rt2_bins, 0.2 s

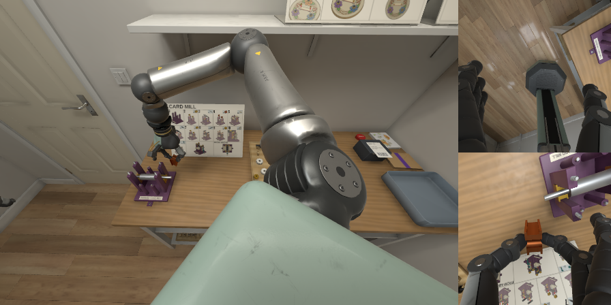R 538 -261 201, 4 1 -100, 93 37 4, 15, tips 0 -18 144, 23 78 145, 0 14 146, -23 84 143. L 594 192 373, 0 0 -100, 0 -100 0, 126, tips 0 76 145, 23 -74 147, 0 -74 147, -23 -74 147. Base. Head -54 48. Camera 103 -64 701, 39 -54 -75, -81 -59 0

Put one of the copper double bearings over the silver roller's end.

0 159 156 145 129 127 140 254 128 128 128 128 128 128 128 128 128 128 128 128 128 128 128 128 128 128 0 128 128 128 128 128 128 128 128 128 128 128 128 128 128 128 128 128
